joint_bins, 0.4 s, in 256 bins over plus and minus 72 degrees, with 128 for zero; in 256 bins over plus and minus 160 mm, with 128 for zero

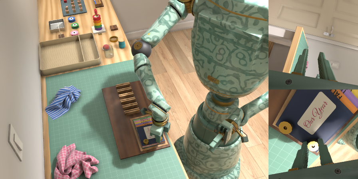R joints 63 15 -93 74 89 -86 159, 446 -59 44, -1 0 -100, -94 -34 1, 22. L joints -26 7 -23 97 -118 -36 46, 344 153 70, 99 1 -10, 10 0 99, 24. Torso joints 413. Base. Camera 1044 448 1125, -48 -53 -70, -70 71 -5

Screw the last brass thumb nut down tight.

128 128 128 128 128 128 128 84 128 128 128 128 128 128 128 55 128 128 128 128
